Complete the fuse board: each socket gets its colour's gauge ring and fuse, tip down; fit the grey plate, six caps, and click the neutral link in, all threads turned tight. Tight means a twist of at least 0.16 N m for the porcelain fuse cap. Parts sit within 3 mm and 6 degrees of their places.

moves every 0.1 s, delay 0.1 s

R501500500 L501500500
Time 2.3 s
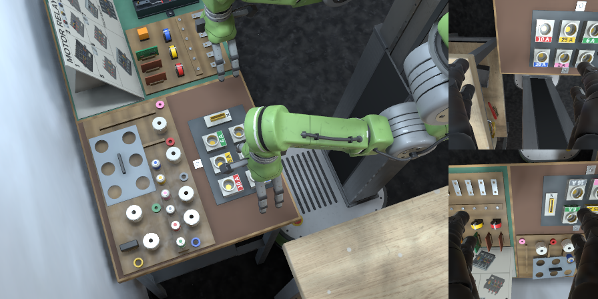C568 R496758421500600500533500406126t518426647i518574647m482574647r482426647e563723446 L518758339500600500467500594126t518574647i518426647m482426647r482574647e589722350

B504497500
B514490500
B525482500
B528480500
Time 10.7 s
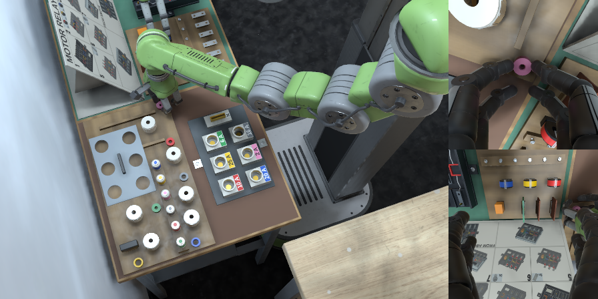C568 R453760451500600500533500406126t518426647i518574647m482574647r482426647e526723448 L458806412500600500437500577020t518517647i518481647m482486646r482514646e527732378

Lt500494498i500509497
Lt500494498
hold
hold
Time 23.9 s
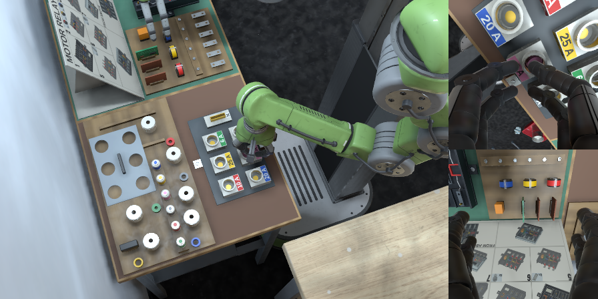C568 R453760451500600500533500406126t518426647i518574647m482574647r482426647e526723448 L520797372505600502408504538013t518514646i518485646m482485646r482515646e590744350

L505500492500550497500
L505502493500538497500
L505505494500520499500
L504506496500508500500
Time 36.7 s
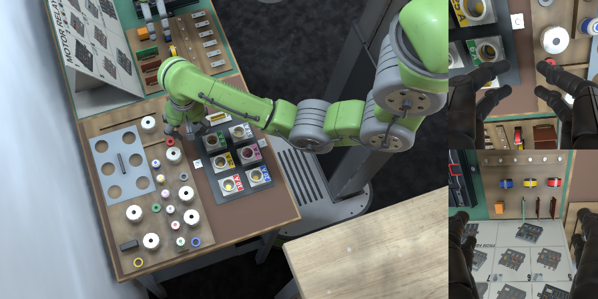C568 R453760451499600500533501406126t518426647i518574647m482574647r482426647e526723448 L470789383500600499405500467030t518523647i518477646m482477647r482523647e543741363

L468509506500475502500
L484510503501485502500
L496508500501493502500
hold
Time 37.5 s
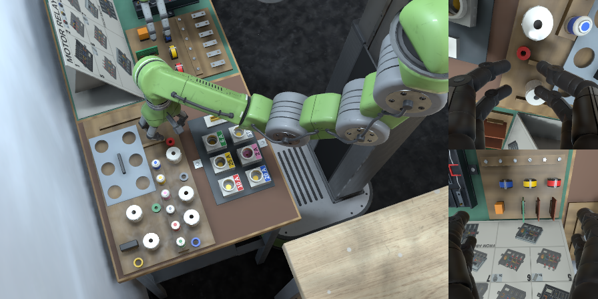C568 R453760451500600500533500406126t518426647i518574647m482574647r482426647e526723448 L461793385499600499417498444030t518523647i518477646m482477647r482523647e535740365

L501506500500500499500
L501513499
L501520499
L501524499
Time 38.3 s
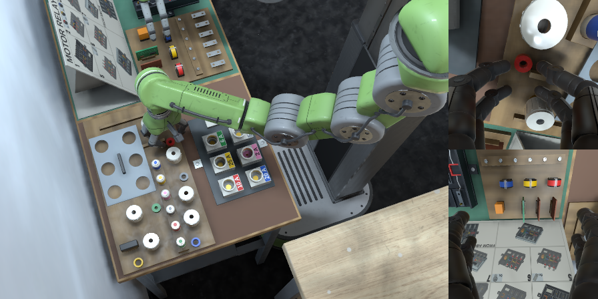C568 R453760451500600500533500406126t518426647i518574647m482574647r482426647e526723448 L460806385500600499417500444030t518523647i518477646m482477647r482523647e535742365

hold
hold
hold
L502501498m500499500
hold
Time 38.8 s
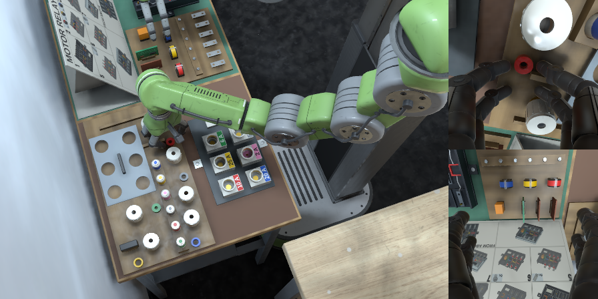C568 R453760451500600500533500406126t518426647i518574647m482574647r482426647e526723448 L460806385500600499417499444030t518523647i518477646m482478646r482523646e535742365

hold
Lm500499501
hold
Li500500501
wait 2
Lt500495500i500505500m500505500r500495500
hold
Lt500495500i500505500m500505500
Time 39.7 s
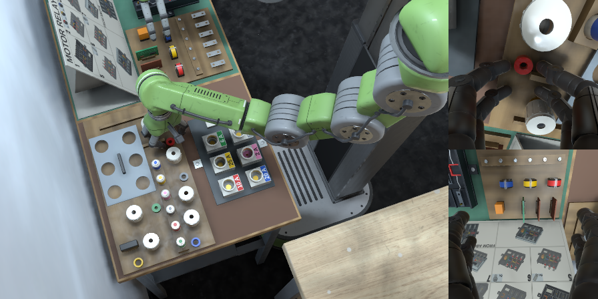C568 R453760451500600500533500406126t518426647i518574647m482574647r482426647e526723448 L461806385500600500417500444026t518521647i518478647m482479647r482521646e535742365

Lt500495500i500505500m500505500r500495500
Li500505500m500505500r500495500
Lt500498499i500503499m500502499r500498499
Lt500496498i500508497m500506498r500495498
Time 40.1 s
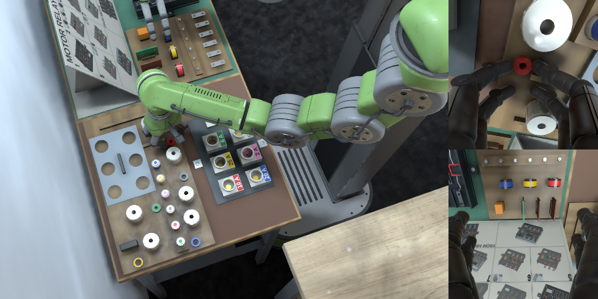C568 R453760451500600500533500406126t518426647i518574647m482574647r482426647e526723448 L461806385500600499417500444020t518517647i518480647m482484647r482516646e535742365

Lt500495497i500510496m500506497r500495497
Lt500494498i500510497m500506498r500494498
hold
Lr500498500
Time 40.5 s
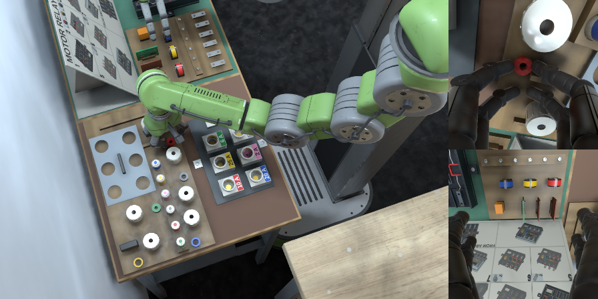C568 R453760451500600500533500406126t518426647i518574647m482574647r482426647e526723448 L461807385500600499417500444019t518516646i518482646m482490644r482510644e535742365

hold
hold
L501491499
L501480499
L502466499501499500500
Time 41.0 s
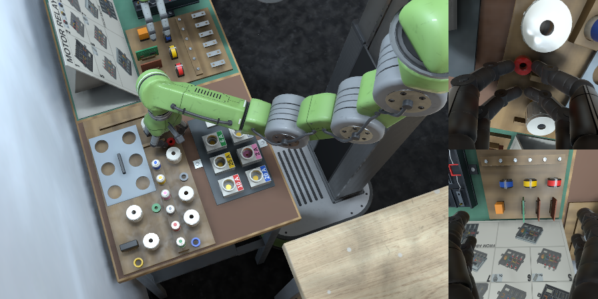C568 R453760451500600500533500406126t518426647i518574647m482574647r482426647e526723448 L460804384500600499417499444018t518517647i518482646m482491644r482509644e536742365

L505459496500497500500
L518467485500491500500
L532480472500484499500
L543491461500478499500
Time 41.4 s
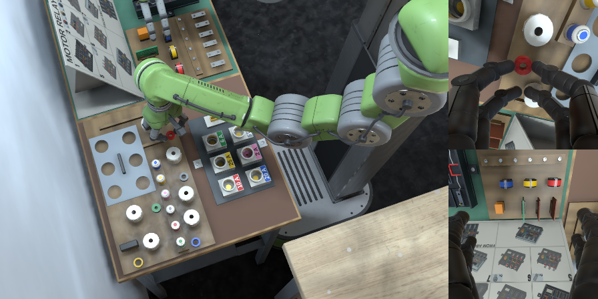C568 R453760451500600500533500406126t518426647i518574647m482574647r482426647e526723448 L465790380499600500423499436018t518517647i518482646m482491644r482509644e542743362

L548496455500475499500
L550500454500475499500
L550502455500476499500
L545507460499477499500
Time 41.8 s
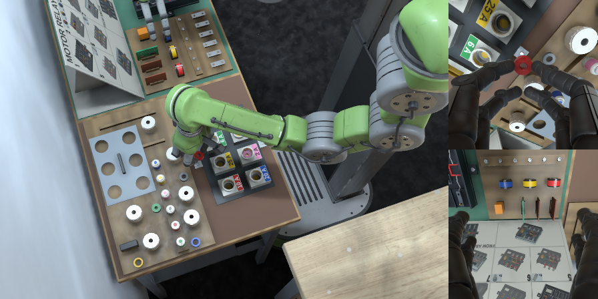C568 R453760451500600500533500406126t518426647i518574647m482574647r482426647e526723448 L485789362499600501450500414018t518517647i518482646m482491644r482509644e563747355

L537513467499480499500
L523518480499487499500
L509519492499494499500
L502513498
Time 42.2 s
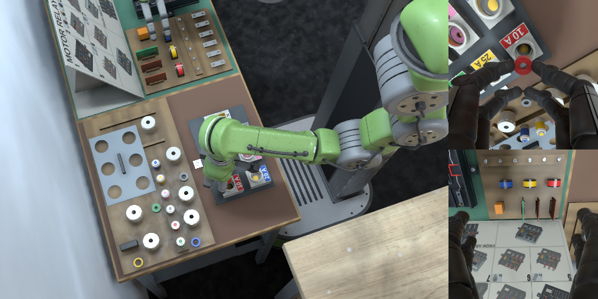C568 R453760451500600500533500406126t518426647i518574647m482574647r482426647e526723448 L498794350499600500472500404018t518517647i518482646m482491644r482509644e573750354

hold
hold
L501499500500500500500
hold
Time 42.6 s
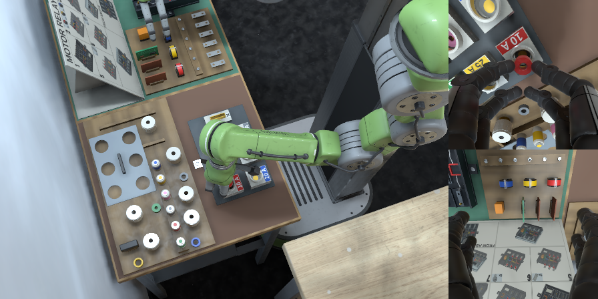C568 R453760451500600500533500406126t518426647i518574647m482574647r482426647e526723448 L498797350500600499472499404018t518517647i518482646m482491644r482509644e573750354

L502502500
L503504500
L502504500501500499500
L501503500
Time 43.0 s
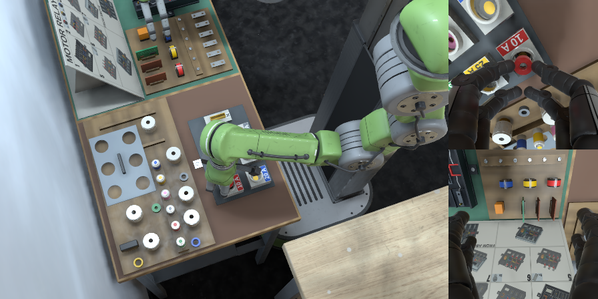C568 R453760451500600500533500406126t518426647i518574647m482574647r482426647e526723448 L498798350500600500472500404018t518517647i518482646m482491644r482509644e574751354

L501501500500500500500
hold
hold
hold
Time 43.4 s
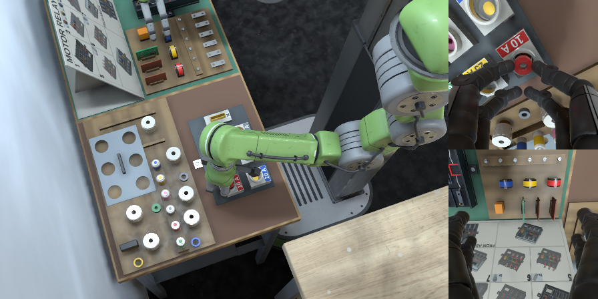C568 R453760451500600500533500406126t518426647i518574647m482574647r482426647e526723448 L498798350500600500472500404018t518517647i518482646m482491644r482509644e574751354

L501501500
hold
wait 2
L500499500
hold
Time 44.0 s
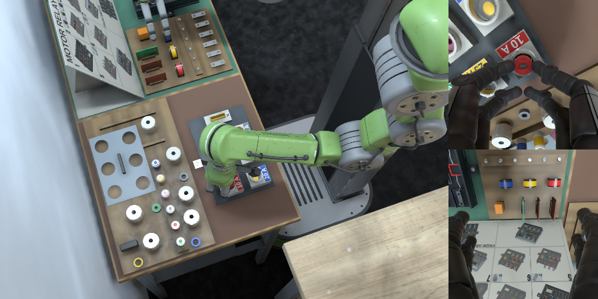C568 R453760451500600500533500406126t518426647i518574647m482574647r482426647e526723448 L498799350500600500472500404018t518517647i518482646m482491644r482509644e574751354

hold
L501499500
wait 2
Lt500495498i500506499
Lt500498500i500502500
Lt500501500i500499500m500499500r500501500
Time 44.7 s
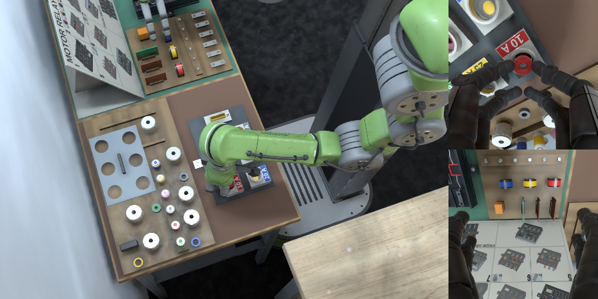C568 R453760451500600500533500406126t518426647i518574647m482574647r482426647e526723448 L498799350500600500472500404019t518517647i518481647m482491644r482509644e573751354

Lt500502500m500498500r500502500
Lt500502499i500499499m500497500r500503500
Lt500502499i500498499m500497500r500503500
Lt500505500i500495500m500492501r500508501
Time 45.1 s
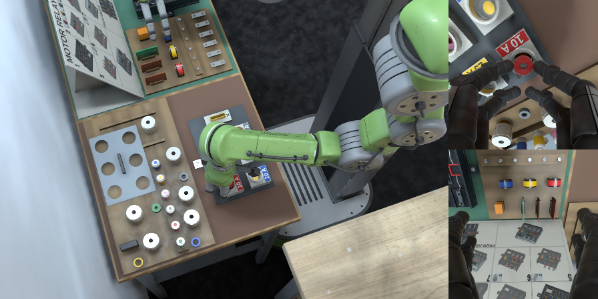C568 R453760451500600500533500406126t518426647i518574647m482574647r482426647e526723448 L498799350500600500472500404024t518520646i518480646m482488644r482512644e573751354

Lm500490502r500509502
Li500498500m500491502r500509502
Lm500494501
Lm500496501r500504501
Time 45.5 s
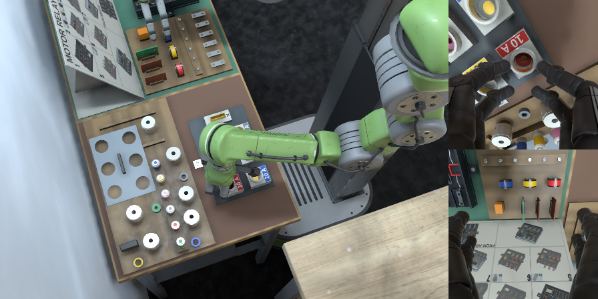C568 R453760451500600500533500406126t518426647i518574647m482574647r482426647e526723448 L498799350500600500472500404031t518524647i518477646m482479646r482521646e573751354

hold
Li500500501
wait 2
L501492500t500501500i500499500m500498500r500502500
L499484499
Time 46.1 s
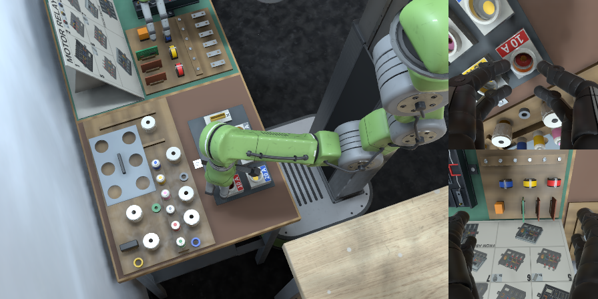C568 R453760451500600500533500406126t518426647i518574647m482574647r482426647e526723448 L498796350500600500472500404032t518524647i518476647m482476646r482524646e573751354

L490478496
L478478492
L462484486
L450491481
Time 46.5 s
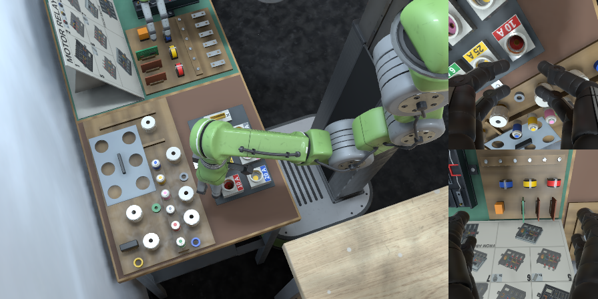C568 R453760451499600500533500406126t518426647i518574647m482574647r482426647e526723448 L489789347500600500472500404033t518525647i518476647m482475646r482525646e562747353

L445496479
L444498478
L444499478
L445500479
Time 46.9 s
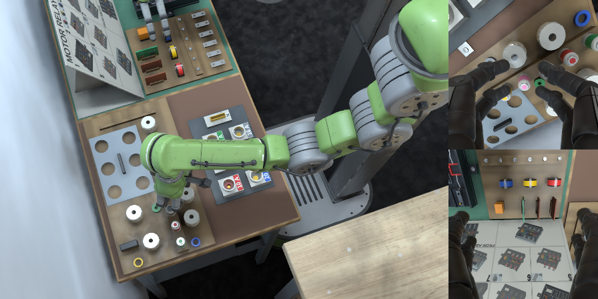C568 R453760451499600500533500406126t518426647i518574647m482574647r482426647e526723448 L464789337502600500472501404033t518525647i518476647m482475646r482525646e538742348

L448502481
L453505483
L468508488
L483510493
